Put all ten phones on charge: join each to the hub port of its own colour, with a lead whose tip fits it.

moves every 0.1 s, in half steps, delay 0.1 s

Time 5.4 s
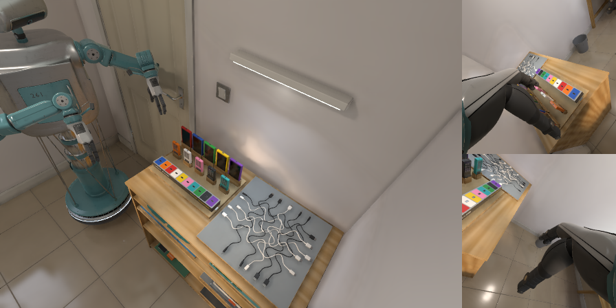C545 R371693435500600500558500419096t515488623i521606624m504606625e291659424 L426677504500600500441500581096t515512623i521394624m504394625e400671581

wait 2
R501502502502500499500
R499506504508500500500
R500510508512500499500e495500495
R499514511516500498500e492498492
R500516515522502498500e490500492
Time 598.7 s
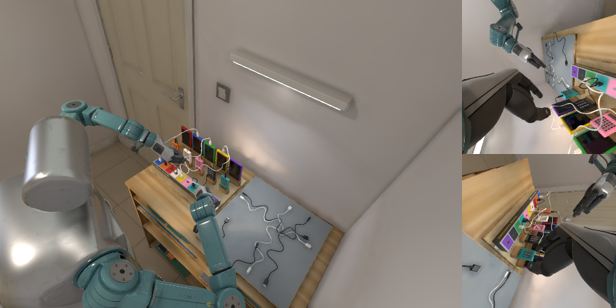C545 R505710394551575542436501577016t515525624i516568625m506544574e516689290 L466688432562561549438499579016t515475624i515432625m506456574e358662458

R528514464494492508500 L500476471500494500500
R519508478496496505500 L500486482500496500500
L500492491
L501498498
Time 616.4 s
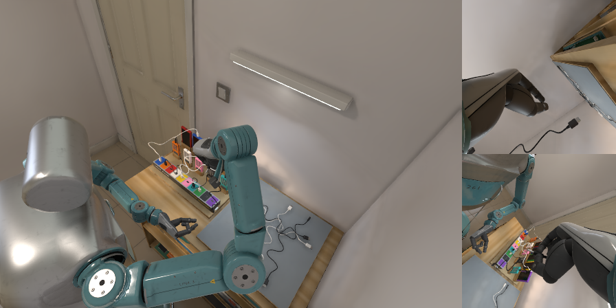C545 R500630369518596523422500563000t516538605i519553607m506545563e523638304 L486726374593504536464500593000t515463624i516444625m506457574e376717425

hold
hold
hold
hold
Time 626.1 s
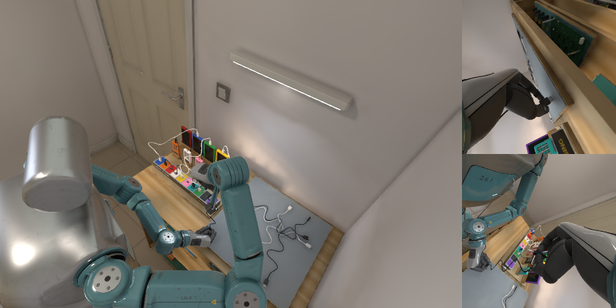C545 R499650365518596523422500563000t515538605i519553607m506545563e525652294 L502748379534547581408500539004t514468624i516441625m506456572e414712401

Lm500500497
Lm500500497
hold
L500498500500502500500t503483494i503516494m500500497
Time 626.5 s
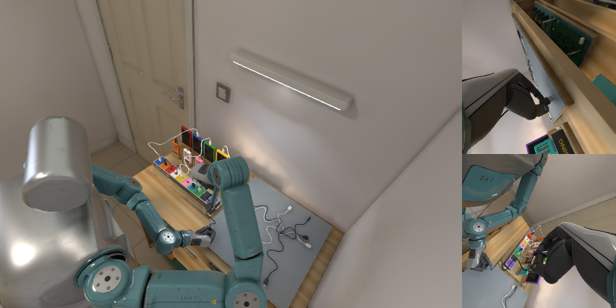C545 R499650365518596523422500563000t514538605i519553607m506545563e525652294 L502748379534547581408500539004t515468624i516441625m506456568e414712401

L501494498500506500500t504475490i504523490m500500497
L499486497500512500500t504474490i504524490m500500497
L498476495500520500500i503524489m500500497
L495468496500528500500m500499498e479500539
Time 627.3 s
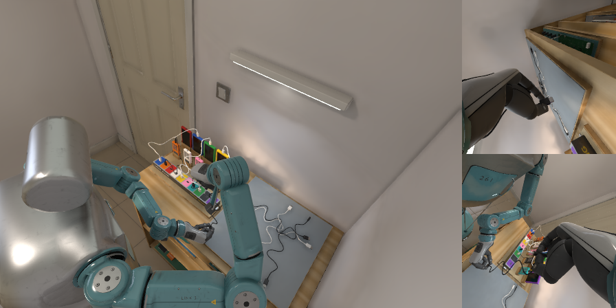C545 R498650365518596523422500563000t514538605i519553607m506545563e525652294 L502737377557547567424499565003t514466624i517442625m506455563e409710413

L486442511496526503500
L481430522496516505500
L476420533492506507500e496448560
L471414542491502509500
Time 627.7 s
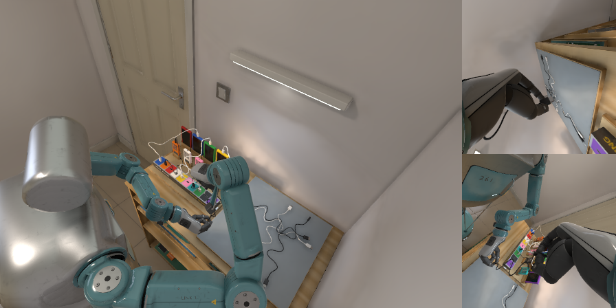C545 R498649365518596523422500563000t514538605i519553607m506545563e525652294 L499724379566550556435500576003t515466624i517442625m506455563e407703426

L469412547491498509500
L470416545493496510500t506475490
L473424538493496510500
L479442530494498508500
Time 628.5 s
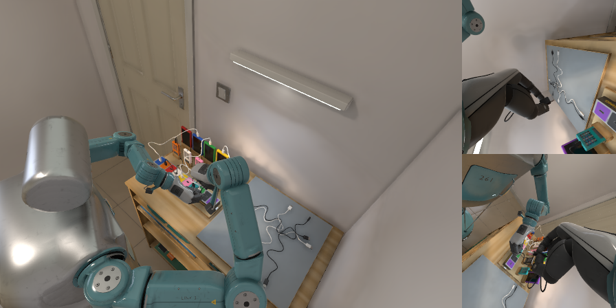C545 R499650365518596523422500563000t514538605i519553607m506545563e525652294 L489698392560561552434500575003t516466624i517442625m506455563e404685442

hold
hold
hold
hold
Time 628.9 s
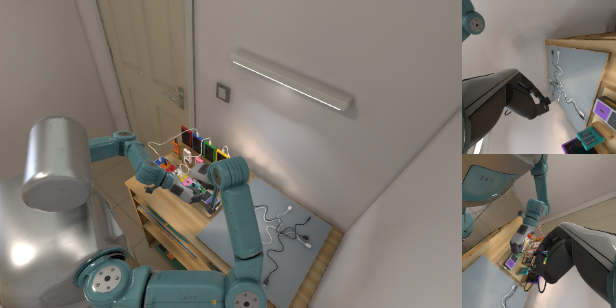C545 R499649365518596523422500563000t514538605i519553607m506545563e525652294 L490698392560561552434500575003t516466624i517442625m506455563e404685442

B500500502
B500501513
Rt507521487 Lt506475490i503523490 B500501530
B500502544
B501502547
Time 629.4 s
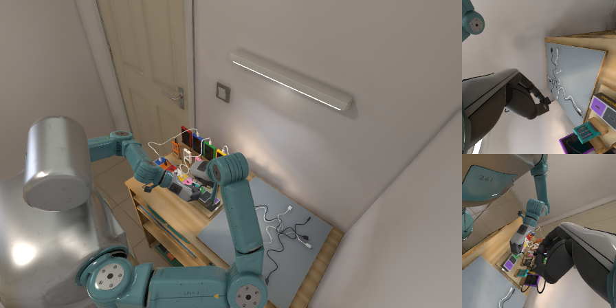C545 R497649370517596524420500560000t514538605i519553607m506545563e526652299 L487698396557561555431500572003t516466624i517442625m506455563e399685442

B501501538
B500500521
hold
Li502524489
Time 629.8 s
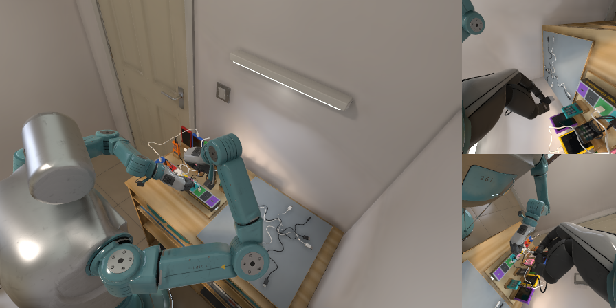C545 R491650382514596525413500550000t514538605i519553607m506545563e529652315 L478698407551561561423500564003t517466624i519441626m506455563e386685442

hold
hold
Li504523490
hold
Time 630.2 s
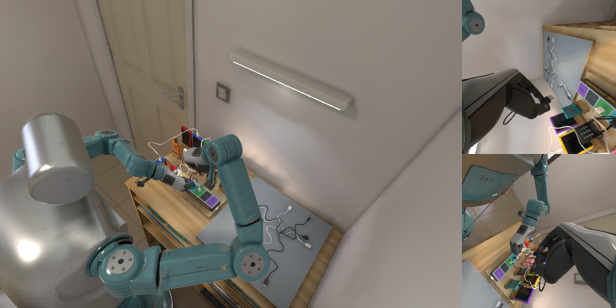C545 R491649381515596525414500550000t514538605i519553607m506545563e529652314 L478698406551561561423500564003t519466624i516442625m506455563e387685442

hold
Li502524489
hold
R499500502 L499500502
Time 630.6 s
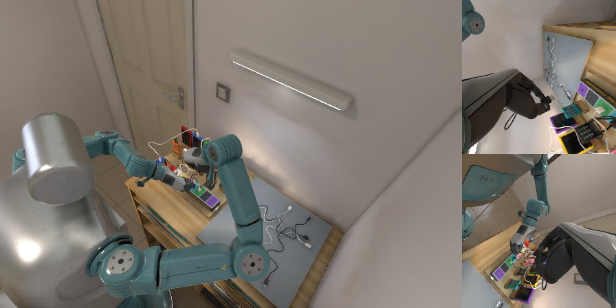C545 R491649381515596525414500550000t514538605i519553607m506545563e529652314 L478698406551561561423500564003t519466624i518441625m506455563e387685442

R496504509501500498500 L493498510
R493510522504500498500 L487496520
R488518540508502496500 L477494538501500498500
R481526557510504492500 L468492551504500498500t501475490
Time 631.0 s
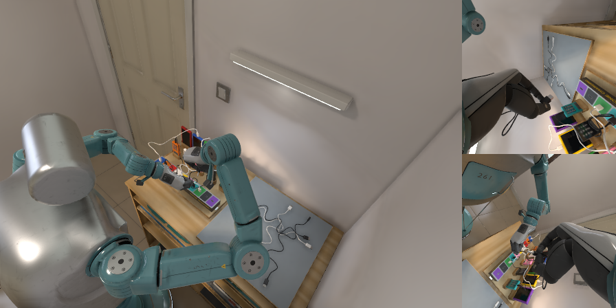C545 R490650383515595526414500550000t514538605i519553607m506545563e528653316 L477698408551561561423500564003t519466624i516442625m506455563e384684443

R474532574514504490500 L457490567504500498500
R472536585517504490500 L452488578502498497500
R471540589517504490500 L448486583502498497500
R470542591517504490500 L446486584504500498500
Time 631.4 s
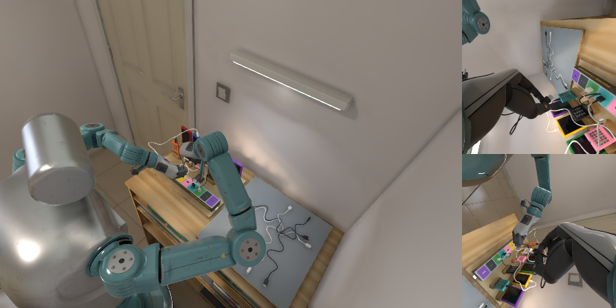C545 R486657398522591534415501553000t514538605i519553607m506545563e526656324 L468696422552559562423500564003t519466624i516442625m506455563e369681449

R471542594518504488500 L446486584505500496500
R471542594518504488500 L446486584t500475490
R469542592518504488500 L447486585504498498500
R470542591518504488500 L448486583504498498500
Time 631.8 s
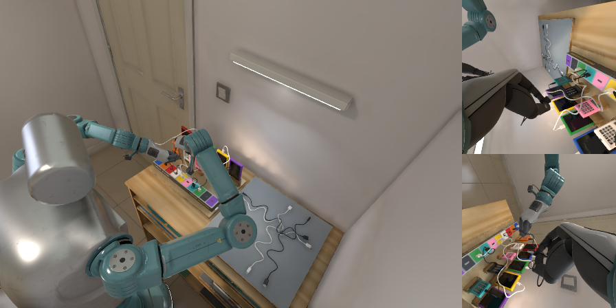C545 R480666418531584544417501556000t514538605i519553607m506545563e521660336 L457693440553556564423500564003t519466624i516442625m506455563e347674450

R471542594518504488500 L448488583504500498500
R471542594518504488500 L447486585505500496500
R471542594518504488500 L446486584505498496500
R471542594519504489500 L446486584504498498500
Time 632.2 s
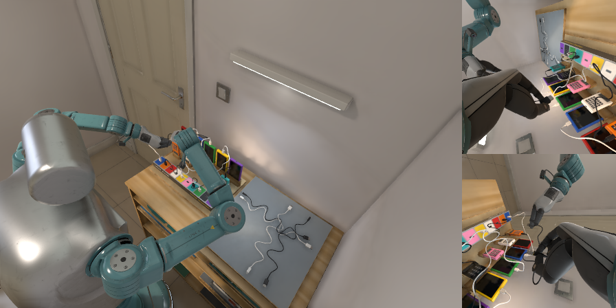C545 R474674438539576552419502558000t514538605i519553607m506545563e514665348 L446690458554553566423500564003t517466624i516441625m506455563e331666447

R471542594519504489500 L447486585504500498500
R472544592518504488500 L448488583504500498500
R473546590518504488500 L448490581505498496500
R476550585518504488500 L452496574505498496500
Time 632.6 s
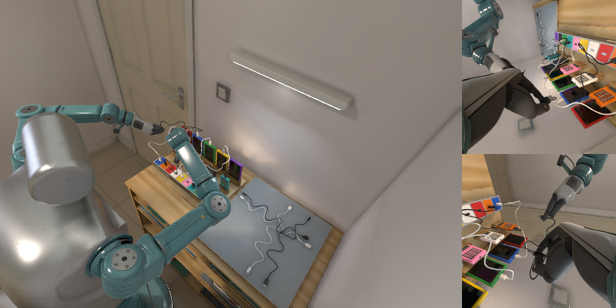C545 R468683459547565560421501561000t514538605i519553607m506545563e502670359 L434687476554550567422500563003t517466624i516441625m506455563e321661443

R483560575519502489500e448522530 L461512561506500494500
R492570565521502490500e462516520 L471530546509500494500
R504578548521502490500e472516513 L481546528511500491500
R508584534518502491500e475526505 L490562515511500491500t501476490
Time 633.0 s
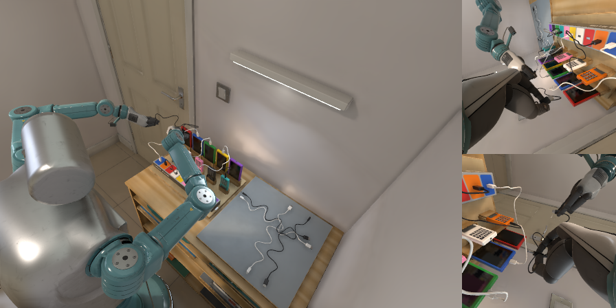C545 R464695475553552567422499563000t514538605i519553607m506545563e491674366 L426689490556544570422500562003t517466624i516441625m506455563e317661441

R510582521514500493500e476536500 L496572507514500490500
R507574512511500495500t508521487e478536497 L500574500514502490500
R507558504507500497500e482530495 L498564499513500492500
R502542501e485526497 L499552497509500494500
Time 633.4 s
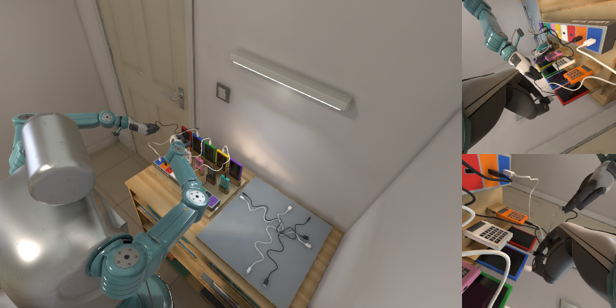C545 R466713481556541572422496563000t515537605i519553607m506545563e485682366 L425704492559533573422501563003t516466624i516441625m506455563e317673438

R502526501501500498500e489518498 L499536497508500496500
R502516501e494510498 L500522500
L499510502
hold
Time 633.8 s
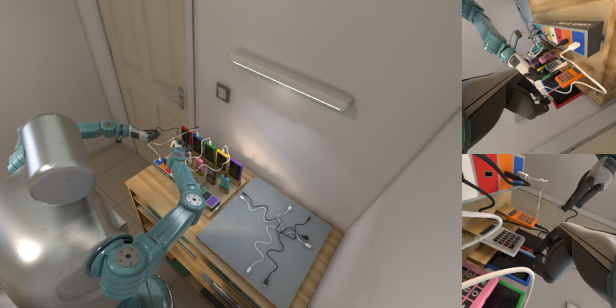C545 R466718481556540572422496563000t515537605i519553607m506545563e484684366 L424710492560528575422500562003t515466624i516441625m506455563e317679436

hold
hold
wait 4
R502512504500500510500
R504520505502498518500
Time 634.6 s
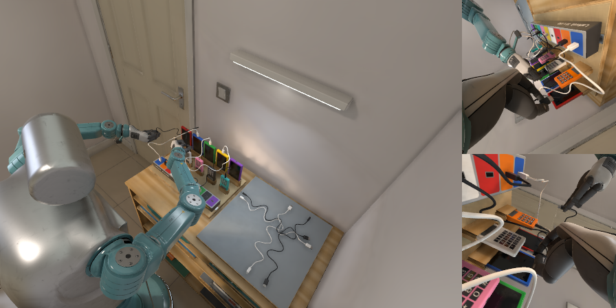C545 R466718481556540572422497563000t515537605i519553607m506545563e483684366 L424711492560528575422500563003t515466624i516441625m506455563e318679436

R501520503
R500514500
R499510502
R500508500
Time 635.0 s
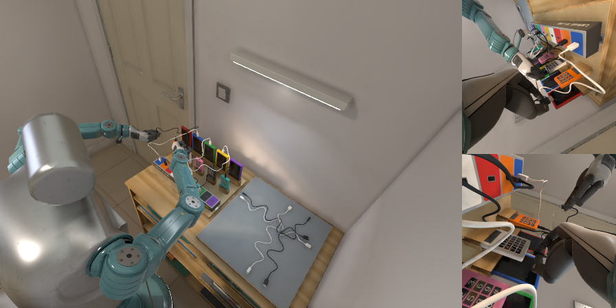C545 R466722482552544573422490562000t515537605i519553607m506545563e482687365 L424711492560528575422500563003t515466624i516441625m506455563e318679436

R500508500
hold
hold
R503508499 L500500500
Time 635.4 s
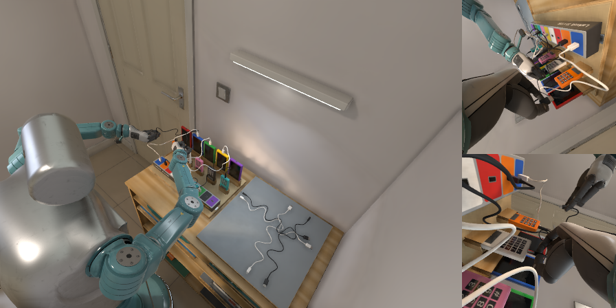C545 R466722482552544573422490562000t515537605i519553607m506545563e481687365 L424711492560528575422500563003t515466624i516441625m506455563e318679436

hold
hold
hold
R502506497502502504500
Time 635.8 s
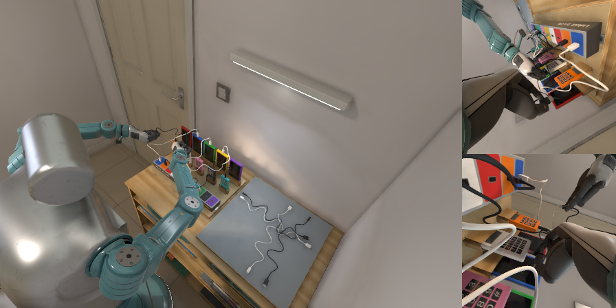C545 R466722482552544573422490562000t515537605i519553607m506545563e481687365 L424711492560528575422500563003t515466624i516441625m506455563e317679436

R503506495504502505500
R502508497502500501500e504500498
R502508501498500496500
R502508501494500494500
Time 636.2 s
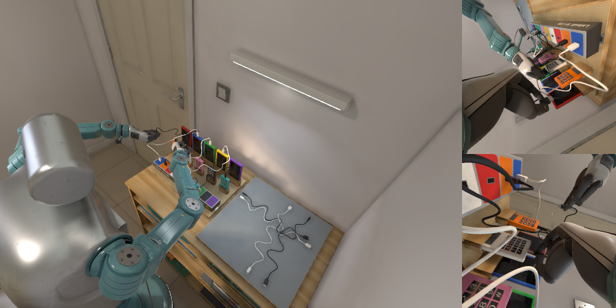C545 R466722482552544574422488562000t515537605i519553607m506545563e482686365 L424710492560528575422500563003t515466624i516441625m506455563e317679436

R501508498494500494500
R502508497498500499500
R503508495502500504500
hold
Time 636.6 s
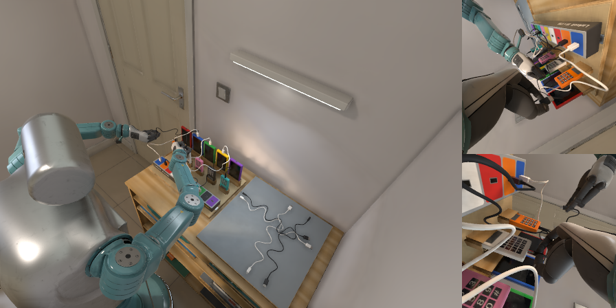C545 R466722482552544573422490562000t515537605i519553607m506545563e483686365 L424711492560528575422500563003t515466624i516441625m506455563e317679436

hold
hold
hold
hold
R504502498
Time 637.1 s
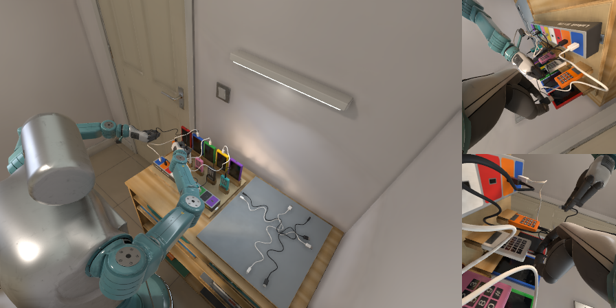C545 R466722481552544573422489562000t515537605i519553607m506545563e483686365 L424711492560528575422500563003t515466624i516441625m506455563e317679436

R504498498
R501490498
R500484500
R500488500
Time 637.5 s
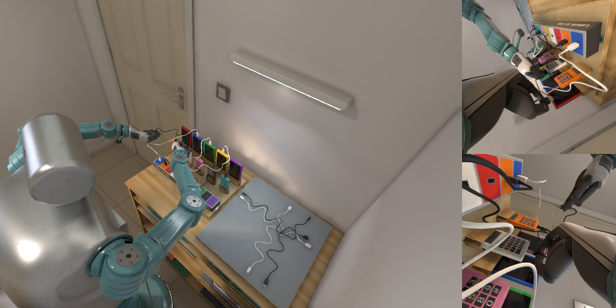C545 R466720481552544573422489562000t515537605i519553607m506545563e484685365 L424711492560528575422500563003t515466624i516441625m506455563e318679436

hold
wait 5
R501504503498502499500
R499508504
R499510504
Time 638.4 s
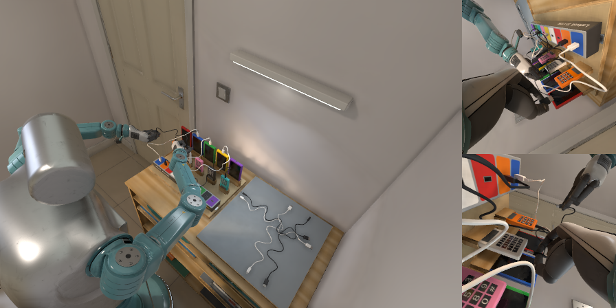C545 R466720481553544573422490562000t515537605i519553607m506545563e484684365 L424711492560528575422500563003t515466624i516441625m506455563e317679436

R499510502
R500508500
R501508498
R501508498
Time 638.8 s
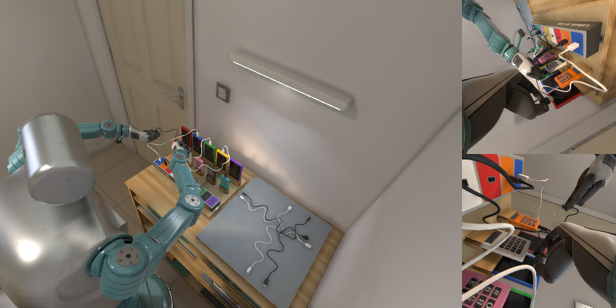C545 R466722482553544572423490563000t515537605i519553607m506545563e482685366 L424711492560528575422500563003t515466624i516441625m506455563e317679436

hold
hold
hold
hold
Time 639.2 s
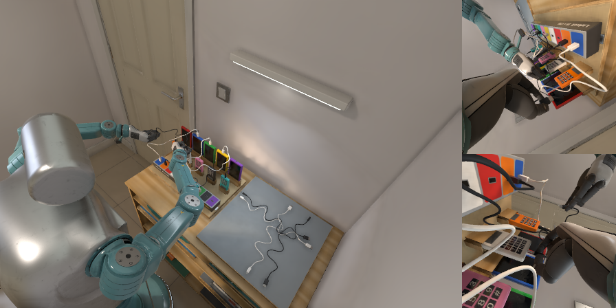C545 R466722482553544572423490563000t515537605i519553607m506545563e482685366 L424711492560528575422500563003t515466624i516441625m506455563e317679436

R504506498502500501500
R505506496504500505500
R502506497502500501500
R503506499496502495500
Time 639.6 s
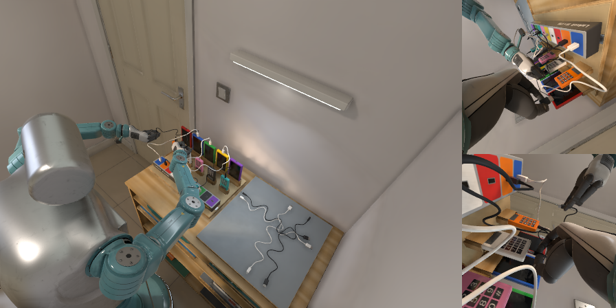C545 R466722481552544573423487562000t515537605i519553607m506545563e483686365 L424711492560528575422500563003t515466624i516441625m506455563e317679436

R502506501493502493500
R501506498494500494500
R502506497499500497500
R505506496503500502500
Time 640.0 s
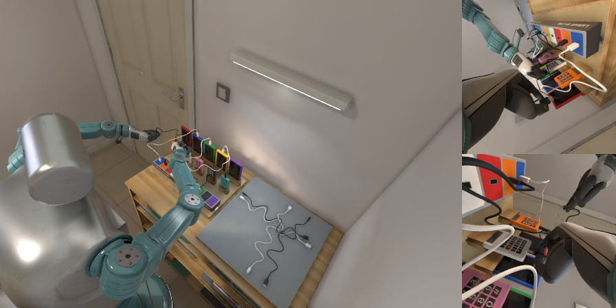C545 R466722481554544572422493563000t515537605i519553607m506545563e483684366 L424711492560528575422500563003t515466624i516441625m506455563e317679436

hold
hold
hold
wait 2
R503502499
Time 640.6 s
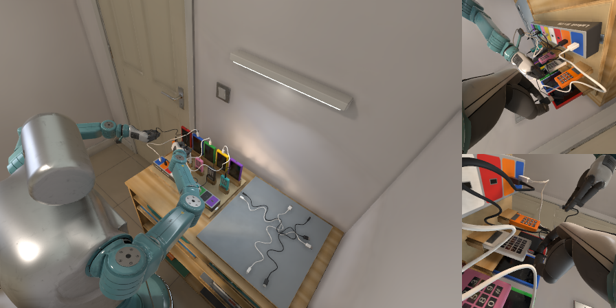C545 R466722481553544572423491563000t515537605i519553607m506545563e483686365 L424711492560528575422500563003t515466624i516441625m506455563e317679436

R503496499
R503490499
R500484500
R500488500
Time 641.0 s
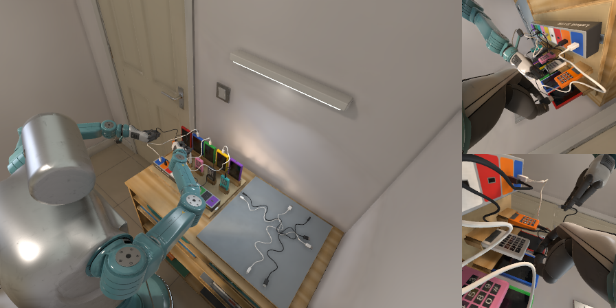C545 R466720481553544572423491563000t515537605i519553607m506545563e484684365 L424711492560528575422500563003t515466624i516441625m506455563e318679436

hold
hold
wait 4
R501506506
R499510512
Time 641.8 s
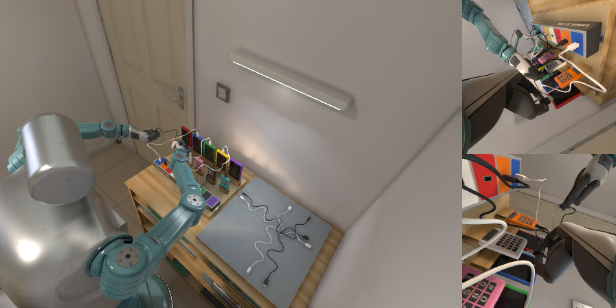C545 R466719481553544572423491563000t515537605i519553607m506545563e484684365 L424711492560528575422500563003t515466624i516441625m506455563e317679436

R499512509
R498510503
R500510500
R500508500
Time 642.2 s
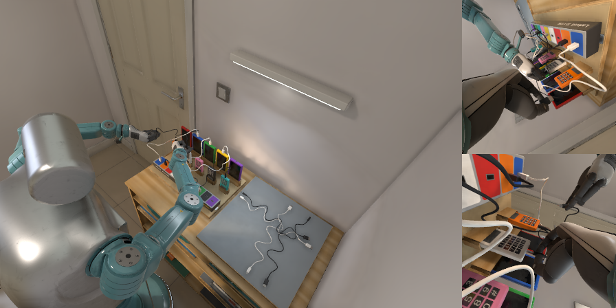C545 R466721482553544572423491563000t515537605i519553607m506545563e481685366 L424711492560528575422500563003t515466624i516441625m506455563e317679436

hold
hold
R503508499
hold
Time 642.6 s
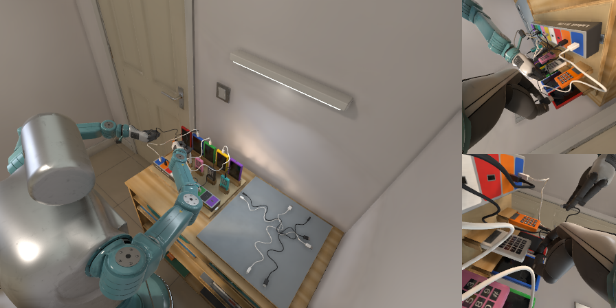C545 R466722482553544572423491563000t515537605i519553607m506545563e481685366 L424711492560528575422500563003t515466624i516441625m506455563e317679436

hold
R503502499
R503496499
R502490501
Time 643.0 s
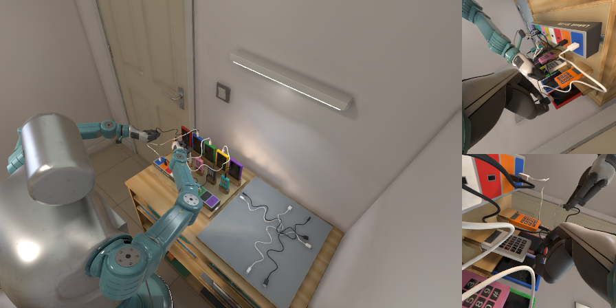C545 R466722482553544572423491563000t515537605i519553607m506545563e481685366 L424711492560528575422500563003t515466624i516441625m506455563e317679436

R500484500
hold
R500496500
hold
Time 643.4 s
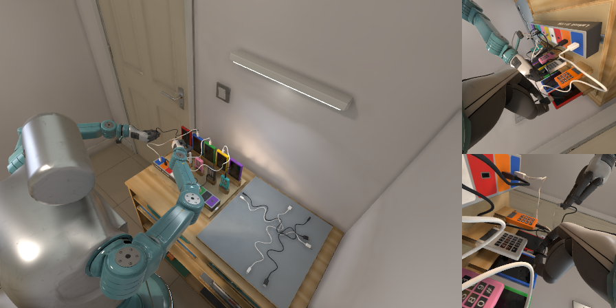C545 R466719482553544572423491563000t515537605i519553607m506545563e482684366 L424711492560528575422500563003t515466624i516441625m506455563e317679436

hold
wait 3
R501504496499500502500
R498508492
R500512493
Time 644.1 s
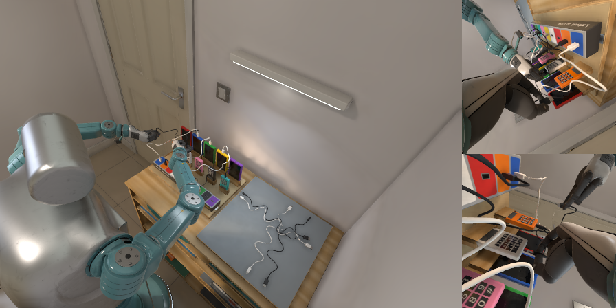C545 R466720482553545572423491563000t515537605i519553607m506545563e483684366 L424711492560528575422500563003t515466624i516441625m506455563e317679436

R499510497
R500510500500498500500
R499508502
hold
